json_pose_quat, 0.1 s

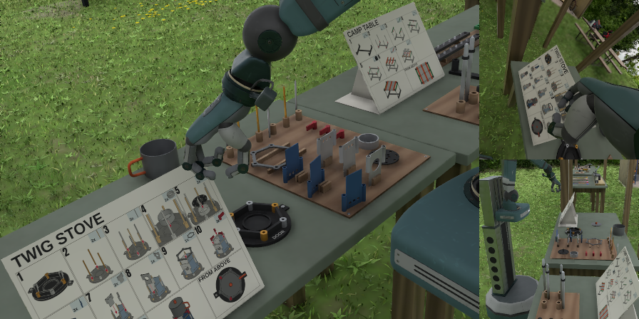R 330 351 288, -12 -5 -99, 70 71 -12, 6, tips 18 32 106, 18 62 108, 6 44 74. Base. Camera -314 734 737, 73 -48 -49, -59 -80 -10
{"arm": {"position": [0.330, 0.351, 0.288], "rotation": [0.048, -0.380, -0.923, 0.048], "gripper": 0.006, "thumb": [0.018, 0.032, 0.106], "index": [0.018, 0.062, 0.108], "middle": [0.006, 0.044, 0.074]}, "base": [0.000, 0.000, 0.000]}

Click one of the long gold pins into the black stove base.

{"arm": {"position": [0.329, 0.351, 0.289], "thumb": [0.018, 0.032, 0.107], "index": [0.017, 0.062, 0.108]}, "base": [0.004, 0.000, -0.050]}
